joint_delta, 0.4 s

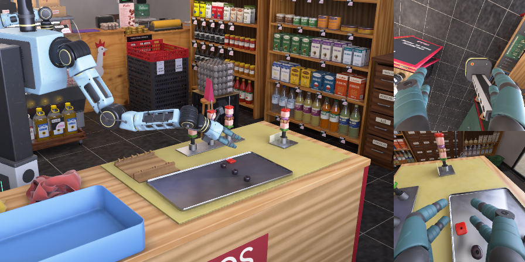R joints 4 27 70 73 46 -57 40, 351 -772 107, 73 -44 -53, -52 -86 0, 40, tips 19 -28 131, 19 28 131, -19 28 131, -19 -28 131. L joints 123 75 -111 111 102 -98 126, 419 341 303, 0 0 -100, 0 -100 0, 112, tips 19 66 131, 19 -66 131, -19 -66 131, -19 66 131. Torso joints 822. Base. Camera -1122 -1576 751, 79 52 -34, 55 -84 0

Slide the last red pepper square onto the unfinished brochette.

R504551508361595501356500i500500500m500500499r500500500
